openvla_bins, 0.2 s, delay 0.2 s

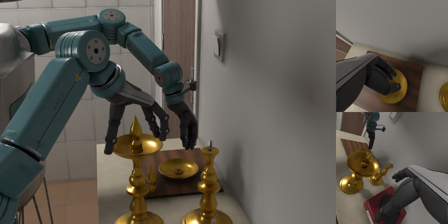R -65 57 797, 0 94 35, 79 -22 57, 96, tips 15 -12 123, 21 106 124, 4 106 125. L 61 98 1241, -2 95 -30, -47 -27 -84, 20, tips 15 -29 125, 21 -64 126, 4 -65 126. Base. Camera 648, 0 -94 -35

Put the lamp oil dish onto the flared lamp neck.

128 128 128 128 128 128 255 128 128 128 128 128 128 128 128 128 124 130 150 130 103 138 54 128 128 128 128 128 128 128 128 128 128 128 128
